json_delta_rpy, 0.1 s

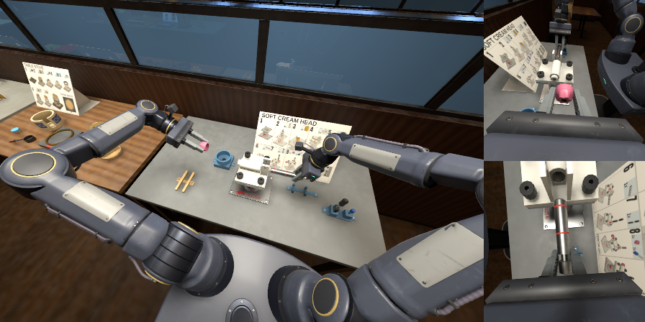R 452 -90 173, 0 34 -94, 100 0 0, 23. L 415 290 281, 0 -87 -50, -100 0 0, 34. Base. Camera 45 22 742, 58 17 -79, 28 -96 0

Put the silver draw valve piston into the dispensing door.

{"right": {"position": {"x": 0.1, "y": 10.3, "z": -0.1}, "rotation": {"roll": 0.3, "pitch": -0.3, "yaw": 0.0}, "grip": 0.12}, "left": {"grip": 0.21}}
